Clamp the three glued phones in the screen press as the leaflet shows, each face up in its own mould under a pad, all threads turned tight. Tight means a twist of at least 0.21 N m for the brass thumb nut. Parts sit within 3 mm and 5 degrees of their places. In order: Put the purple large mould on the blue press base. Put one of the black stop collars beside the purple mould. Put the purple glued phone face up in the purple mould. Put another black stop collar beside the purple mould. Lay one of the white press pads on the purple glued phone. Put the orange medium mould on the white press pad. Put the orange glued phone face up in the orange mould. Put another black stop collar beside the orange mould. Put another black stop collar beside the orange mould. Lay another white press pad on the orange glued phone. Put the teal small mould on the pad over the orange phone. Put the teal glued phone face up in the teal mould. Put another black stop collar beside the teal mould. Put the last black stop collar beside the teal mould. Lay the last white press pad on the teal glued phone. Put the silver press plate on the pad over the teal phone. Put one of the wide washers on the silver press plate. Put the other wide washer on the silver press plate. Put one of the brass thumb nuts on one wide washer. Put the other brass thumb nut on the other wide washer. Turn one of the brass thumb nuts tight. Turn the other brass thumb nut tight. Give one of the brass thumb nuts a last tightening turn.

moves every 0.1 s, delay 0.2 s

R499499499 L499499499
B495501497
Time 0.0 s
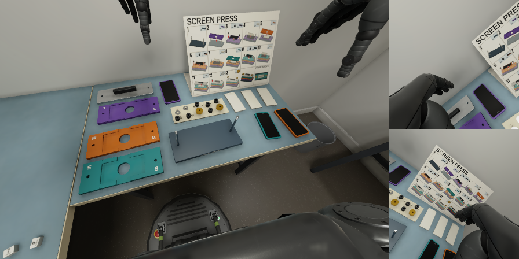C557 R565530318500600500479500598096t515488623i521606624m504606625r487607622l472604602e623500239 L470532349500600500521500402096t515512623i521394624m504394625r487393622l472396602e414515284

B482505489
B468509480
B461512476
B465510479
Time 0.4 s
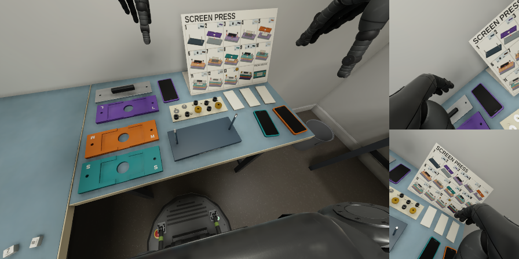C558 R565530318500600499479501598096t515488623i521606624m504606625r487607622l472604602e623500236 L470533348500600499521499402096t515512623i521394624m504394625r487393622l472396602e414514281

B479506488
hold
hold
hold
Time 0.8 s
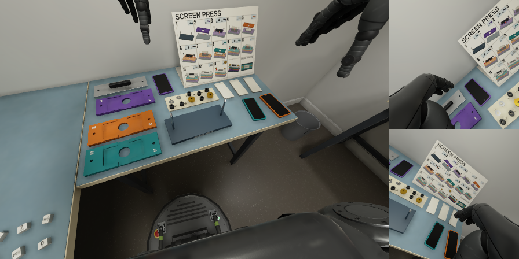C557 R565529319500600501479499598096t515488623i521606624m504606625r487607622l472604602e623501243 L470531349500600501521501402096t515512623i521394624m504394625r487393622l472396602e414515288

R499497497
hold
L499496493
hold
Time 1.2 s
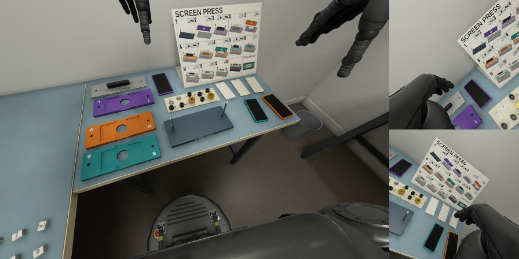C557 R565530318500600499479501598096t515488623i521606624m504606625r487607622l472604602e623500239 L470533349500600500521500402096t515512623i521394624m504394625r487393622l472396602e414515283

hold
hold
hold
hold
